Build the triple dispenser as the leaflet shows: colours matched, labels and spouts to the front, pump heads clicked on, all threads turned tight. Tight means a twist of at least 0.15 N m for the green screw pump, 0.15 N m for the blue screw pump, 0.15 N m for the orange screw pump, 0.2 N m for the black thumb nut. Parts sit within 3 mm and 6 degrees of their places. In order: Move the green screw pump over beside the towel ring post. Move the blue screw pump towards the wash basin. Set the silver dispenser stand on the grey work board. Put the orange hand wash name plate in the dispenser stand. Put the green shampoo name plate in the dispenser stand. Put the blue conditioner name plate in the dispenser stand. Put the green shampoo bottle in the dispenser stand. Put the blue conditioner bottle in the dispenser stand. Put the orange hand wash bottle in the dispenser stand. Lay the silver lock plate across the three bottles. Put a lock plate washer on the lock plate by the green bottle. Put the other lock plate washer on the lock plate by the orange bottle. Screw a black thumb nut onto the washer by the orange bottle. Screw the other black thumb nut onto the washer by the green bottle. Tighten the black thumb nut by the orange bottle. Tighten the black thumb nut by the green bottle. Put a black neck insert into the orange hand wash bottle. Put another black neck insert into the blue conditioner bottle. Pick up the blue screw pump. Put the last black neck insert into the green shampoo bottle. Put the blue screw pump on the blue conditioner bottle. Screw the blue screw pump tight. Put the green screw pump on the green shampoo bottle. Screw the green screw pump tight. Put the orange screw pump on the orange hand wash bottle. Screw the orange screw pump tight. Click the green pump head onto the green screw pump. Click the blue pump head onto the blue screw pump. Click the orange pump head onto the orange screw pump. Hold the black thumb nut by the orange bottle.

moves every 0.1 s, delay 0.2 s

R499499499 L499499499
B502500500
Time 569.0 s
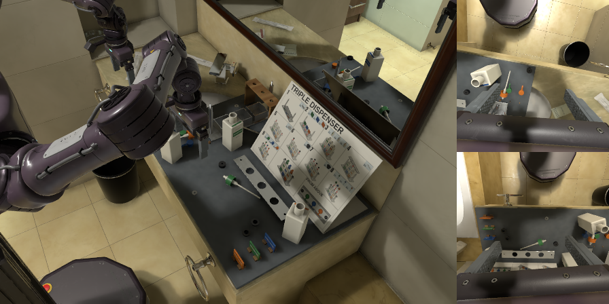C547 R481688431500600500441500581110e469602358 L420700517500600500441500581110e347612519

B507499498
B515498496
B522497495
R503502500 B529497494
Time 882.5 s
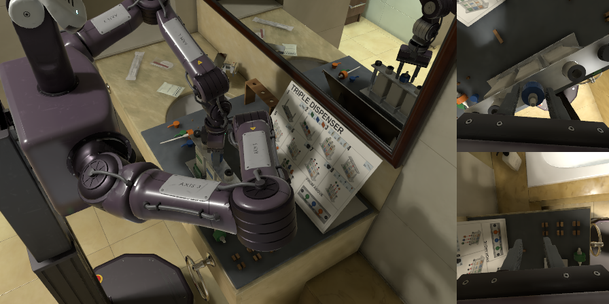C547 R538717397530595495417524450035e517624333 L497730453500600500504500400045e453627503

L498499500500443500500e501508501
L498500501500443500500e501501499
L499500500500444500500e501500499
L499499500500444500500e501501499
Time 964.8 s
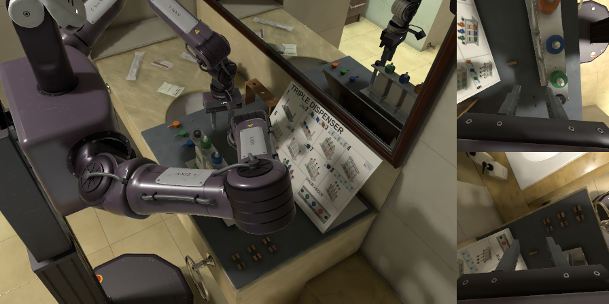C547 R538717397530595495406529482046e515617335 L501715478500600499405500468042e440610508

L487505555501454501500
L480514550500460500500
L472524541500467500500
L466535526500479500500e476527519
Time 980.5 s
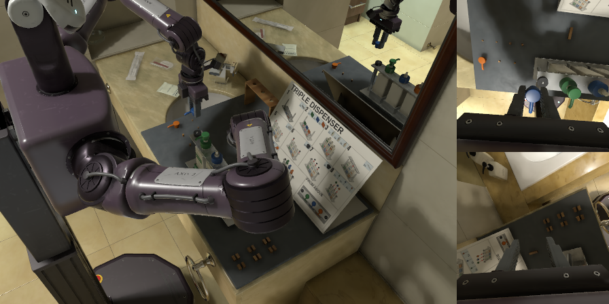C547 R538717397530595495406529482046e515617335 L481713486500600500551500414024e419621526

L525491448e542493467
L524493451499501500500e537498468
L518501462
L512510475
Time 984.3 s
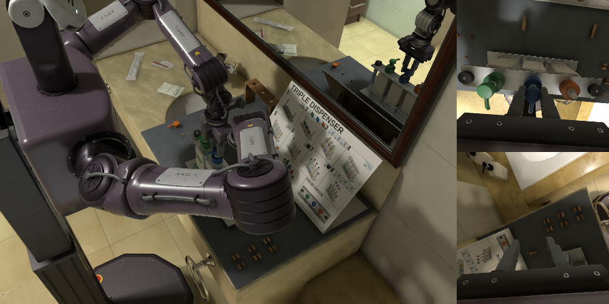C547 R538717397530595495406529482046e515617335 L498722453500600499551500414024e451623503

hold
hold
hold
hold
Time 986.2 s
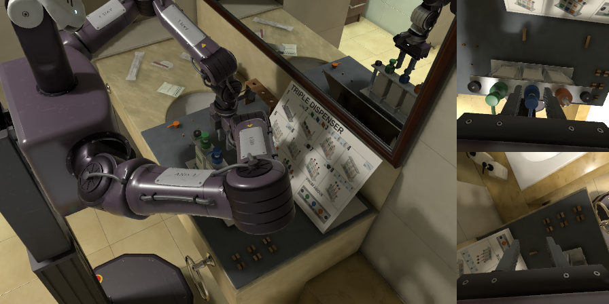C547 R537717397530595495406529482046e515617335 L506717459500600499551500414042e451619501

L485518543
L467522542
L459522539
L458522538e469505529
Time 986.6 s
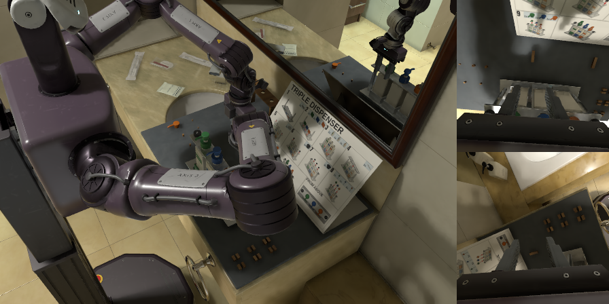C547 R538717396530595495406529482046e515617335 L513722476499600499551500414042e449622505

L458523537e467513529
L459523537500501500500e465518528
L459523538e464517524
L458523538e459521523
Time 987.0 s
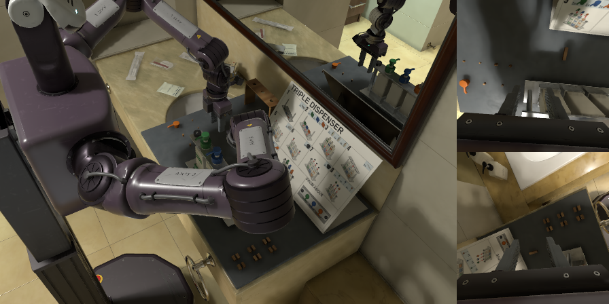C547 R537717397530595495406529482046e515617335 L495732494500600499551500414042e435626520

L458523537e455526521
L458523538501500500500e456523516
L459522537e458523511
Re501499503 L462521535e459523507
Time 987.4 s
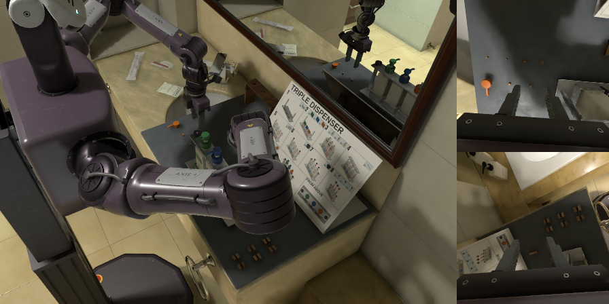C547 R538717397530595495406529482046e515617335 L477743511500600499551499414042e415636530

L465519532
L475513523
L485508514
L493503506
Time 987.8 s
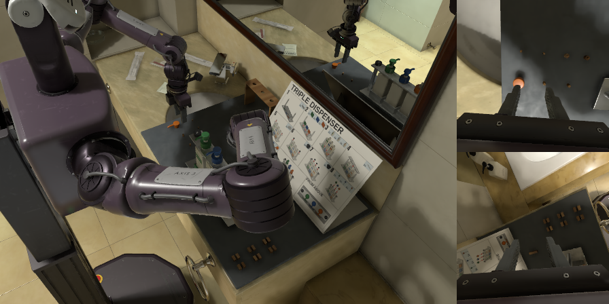C547 R537716397530595495406529482046e515617335 L460752527500600499550500414042e397644534

hold
hold
L499499499
hold
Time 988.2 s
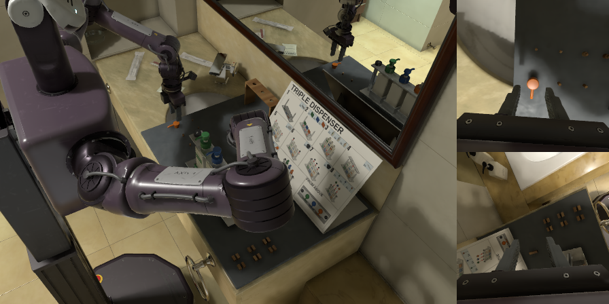C547 R538717397530595495406529482046e515617335 L456755531500600500550500414042e394645534

hold
L500499498
hold
L500499498
hold
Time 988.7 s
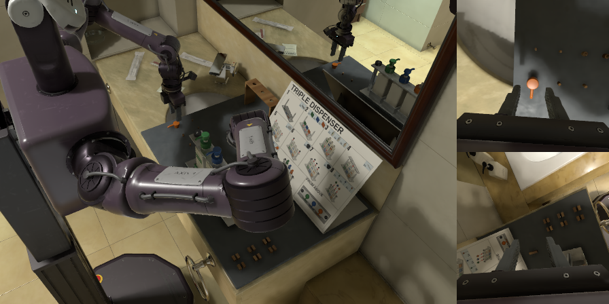C547 R537717397530595495406529482046e515617335 L456755531500600500550500414042e394645534

hold
hold
L498507500
L498515500500501499500
L498520500
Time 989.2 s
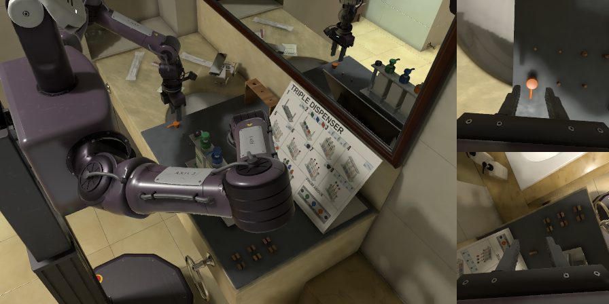C547 R537717397530595495406529482046e515617335 L457755530500600500551500414042e394645534

L498521499
L499518499
L500513499
L499506499
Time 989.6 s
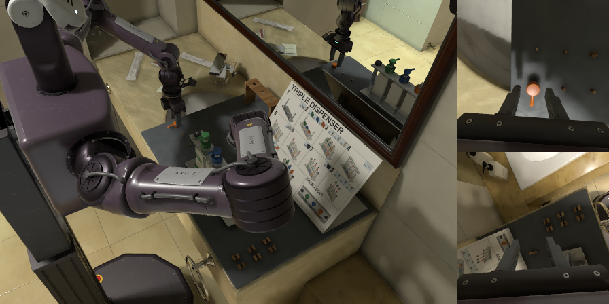C547 R537717397530595495406529482046e515617335 L456763530500600499550499413042e396648534

L499501499
hold
hold
L499499500500500500460
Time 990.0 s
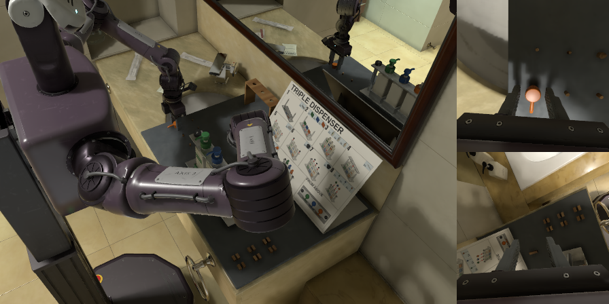C547 R537717397530595495406529482046e515617335 L456767530501600500550499413042e397650534

L499499500500500500460
L499499499500500500460
hold
L500499499500500500466
hold
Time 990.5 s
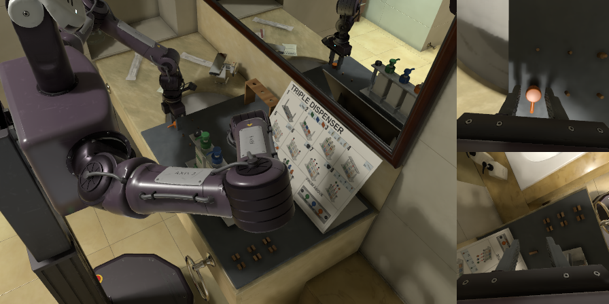C547 R538717397530595495406529482046e515617335 L456767531500600499550499413034e397650534

L500493499
L500483498
L505471490
L511461477
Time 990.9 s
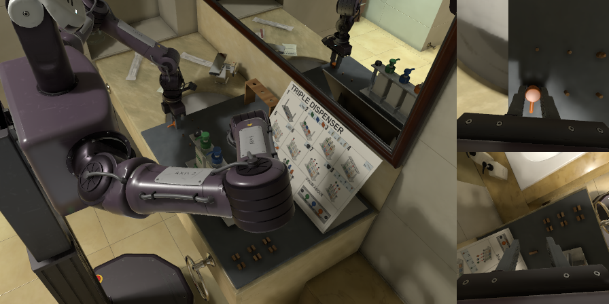C547 R538717397530595495406529482046e515617335 L456766530500600499550499413024e397649534

L516457468
L519457463
L521458461
L521458461
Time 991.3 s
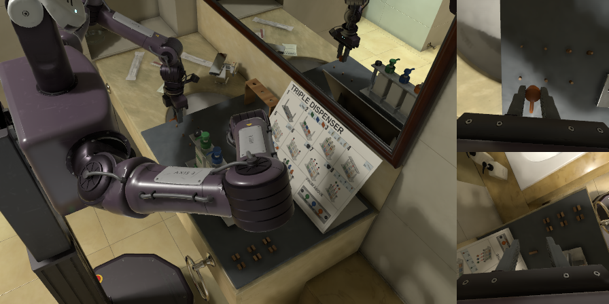C547 R537716397530595495406529482046e515617335 L460750522501600500550499413024e396645534

L520457461e530477495
L520457461e533466491
L521458460e535459486
L521460459e535463482
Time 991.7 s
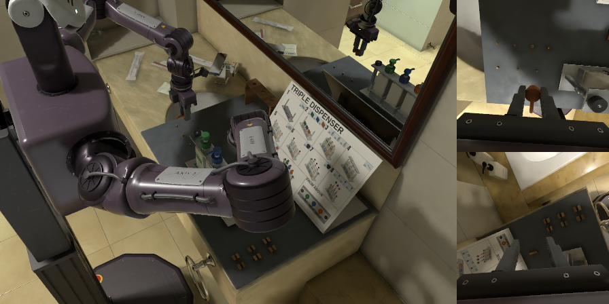C547 R538717397530595495406529482046e515616335 L470731505501600500550499413024e406637533

L522464457e536465478
L523471454e538471474
L526479451e541482472
L528488448e544492470
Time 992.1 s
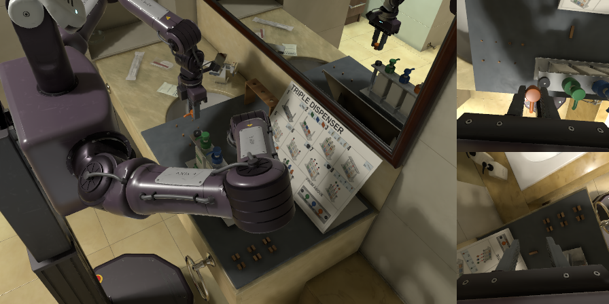C547 R538717397530595495406529482046e515616335 L480714487500600500550500413024e421621525

L528495447
L528498447
L527499448
L527499449e534494454
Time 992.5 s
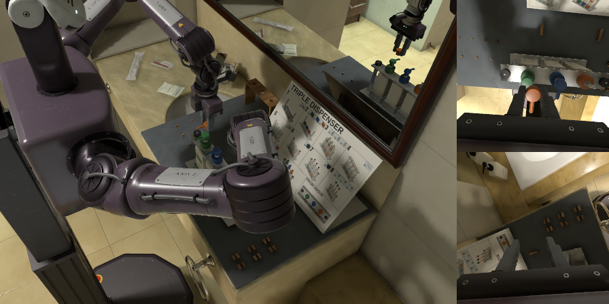C547 R538717397530595495406529482046e515617335 L492708464500600500550500413024e439615512

L523503456e527493455
L516509468
L509515482
L503517494
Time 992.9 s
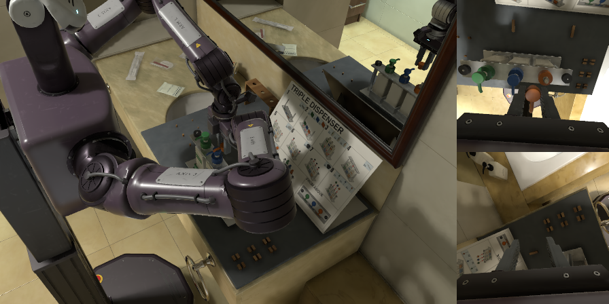C547 R538717396530595495406529482046e515616335 L504709442500600500550500413024e454614492

L499513501
L498505501
hold
hold
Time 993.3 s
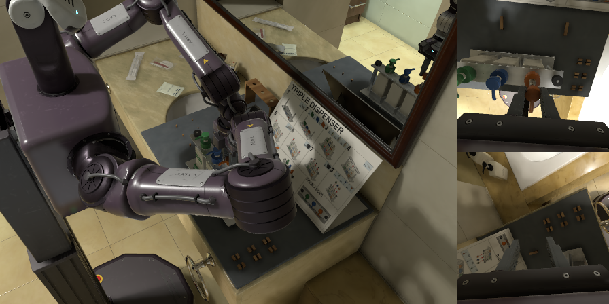C547 R538717397530595495406529482046e515616335 L507715437500600500550500413024e459618488

hold
L498502501500501500500
L498505501
L498507500500501500500
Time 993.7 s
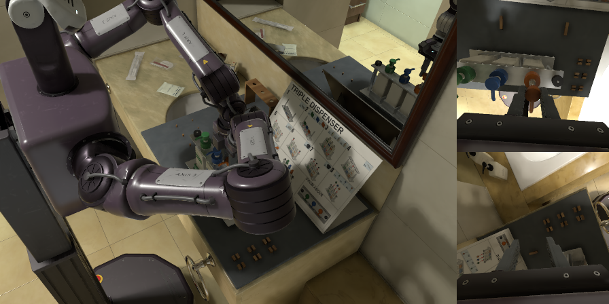C547 R538717396530595495406529482046e515617335 L507716437500600500550500413024e459618488

L498508500
L498507500
L499506500
hold
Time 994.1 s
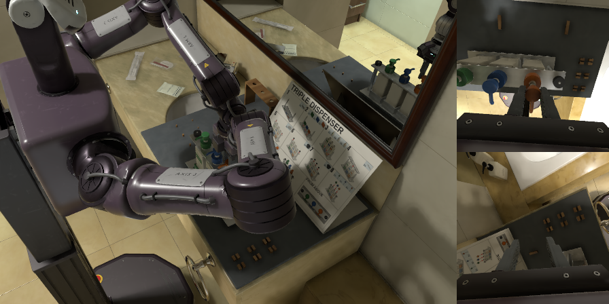C547 R538717397530595495406529482046e515616335 L507719437500600500548500413024e459620488

L498501501
hold
hold
L499503500
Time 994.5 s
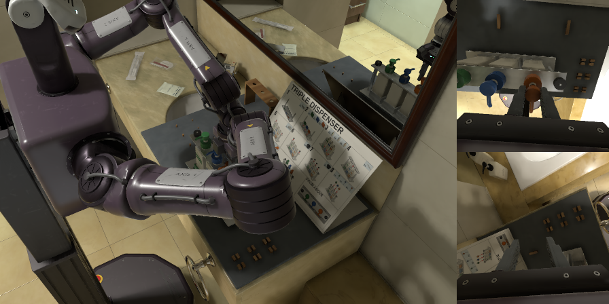C547 R538717397530595495406529482046e515616335 L507720437500600500548500413024e460621488

L499506500
L498508500
L498509500
hold
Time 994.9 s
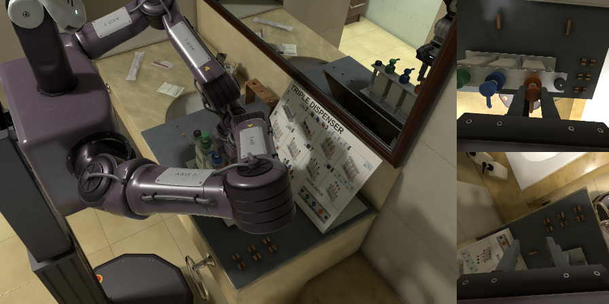C547 R538717397530595495406529482046e515616335 L507721437500600500549500413024e460621487

hold
L498502500
L498500500
L498498500
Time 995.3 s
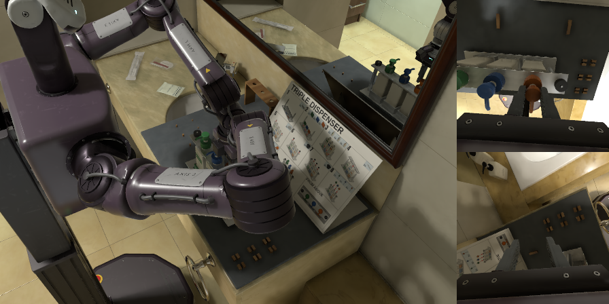C547 R538717397530595495406529482046e515617335 L507722437500600500549500413024e460622487

L498496501
hold
hold
L498498500
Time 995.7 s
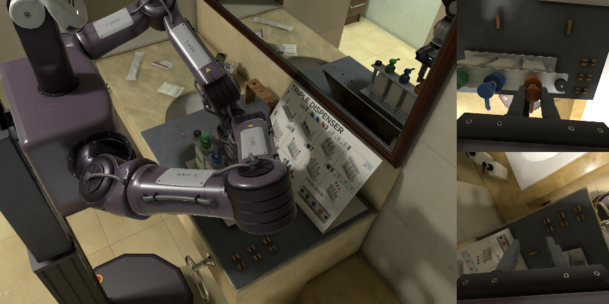C547 R538717397530595495406529482046e515617335 L507722437500600500548500413024e460622488

L499500500500500499512
hold
hold
hold
hold
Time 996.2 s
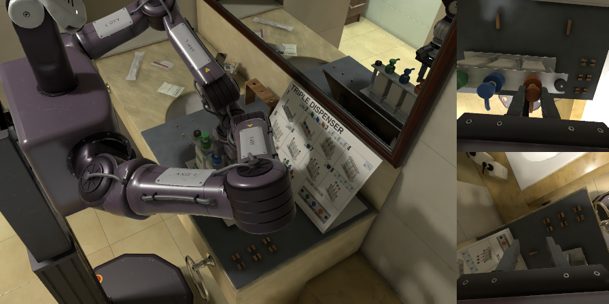C547 R538717397530595495406529482046e515616335 L507722437501600500548499413032e460622488

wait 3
L497499501
hold
hold
L499500501
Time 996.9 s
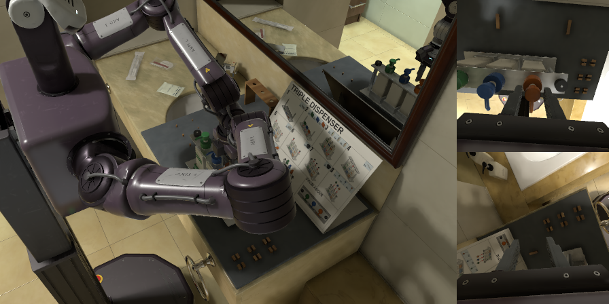C547 R538717397530595495406529482046e515616335 L506722437501600500548499413036e460622488

hold
L498498500
L498489500
L498479501
L497471502
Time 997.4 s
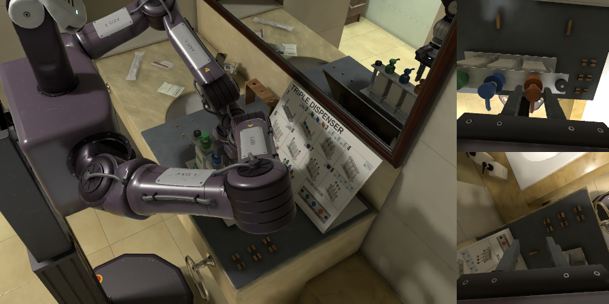C547 R538717397530595495406529482046e515616335 L506722437501600500548499413036e460622488

L495469507501500500500e491481502
L489479520502500500500e487484511
L482493534504500499500e483491521
L478502546505500498500e479495528
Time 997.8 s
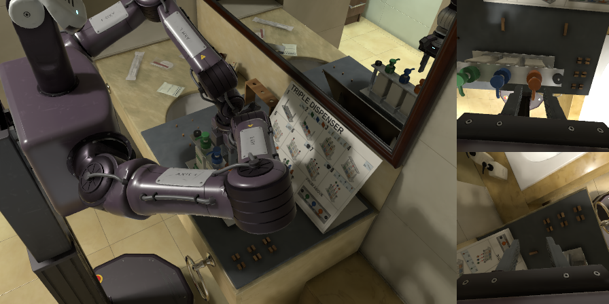C547 R538717397530595495406529482046e515616335 L506711438501600500548500413036e457615490

L475504551505500498500e476495530
L474505552505500499500e474496529
L474505551505500498500
L474505550506500498500
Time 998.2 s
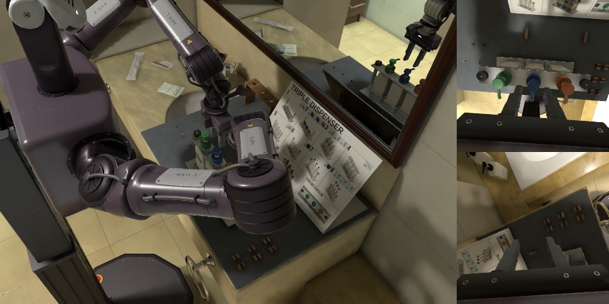C547 R538717397530595495406529482046e515616335 L497710457503600507549504413036e447611502

L474505550506500498500
L475505551506500498500e468500522
L474505552506500499500e466500520
L474504552506500499500e464503519
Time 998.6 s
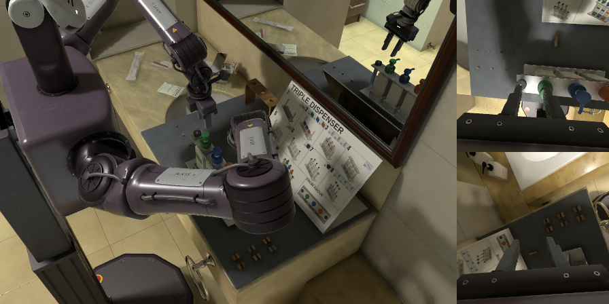C547 R538717397530595495406529482046e515617335 L486713480507599515549510413036e433611514

L474505551506500498500e462506519
L476504547505500498500e463510517
L479503540505500498500e466518516
L485503529504500499500e476517512
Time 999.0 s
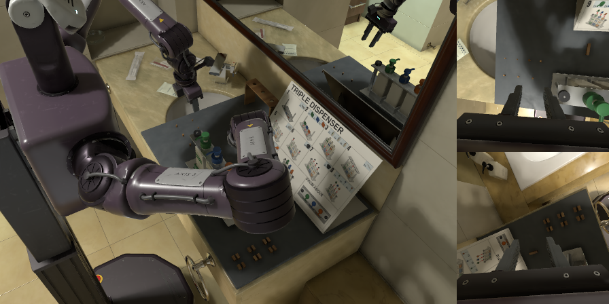C547 R538717397530595495406529482046e515617335 L476715503509597523549516414036e416612523

L491502517
L496500508
L499499501501499500500
hold
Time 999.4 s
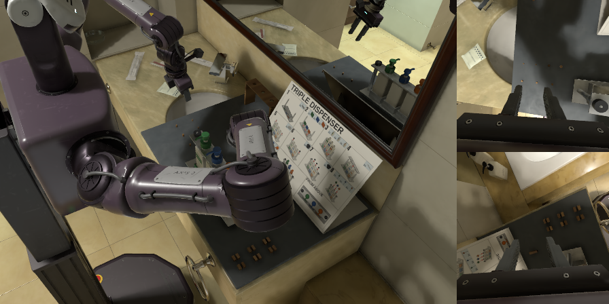C547 R537716397530595495406529482046e515616335 L469717517511595528549519415036e403618529

hold
hold
hold
hold
